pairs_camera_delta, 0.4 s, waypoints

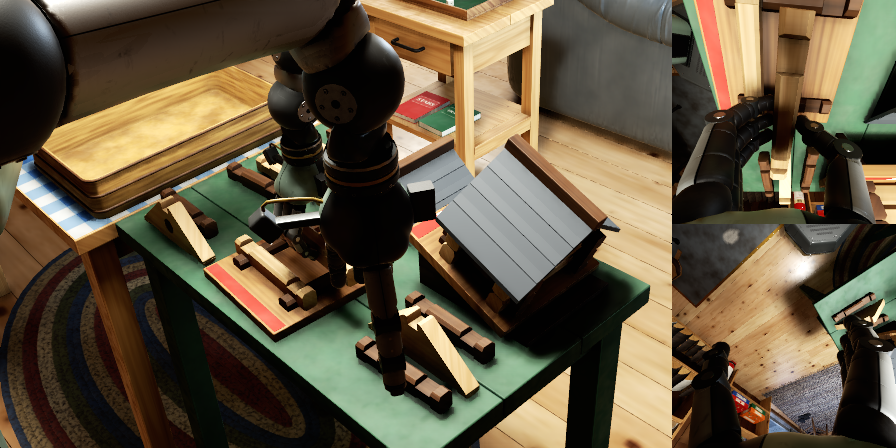R 36 84 789, 10 82 57, -16 -55 82, 126, tips 0 -75 145, 23 74 147, 0 74 147, -23 74 147. L -33 22 1341, 10 82 57, 81 -40 43, 21, tips 0 20 144, 23 -18 147, 0 -19 147, -23 -19 146. Base. Camera 1680, -10 -82 -57

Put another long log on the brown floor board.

R: position x=+0 y=-1 z=+0 | L: position x=+10 y=-22 z=+73 rotation rx=+0.1 ry=-0.1 rz=-0.1 grip=-15 thumb thumb_x=+0 thumb_y=-11 thumb_z=-4 index index_x=+0 index_y=+7 index_z=-2 middle middle_x=+0 middle_y=+7 middle_z=-2 ring ring_x=+0 ring_y=+6 ring_z=-2 | base forward=+0 left=+0 turn_left=+0.0
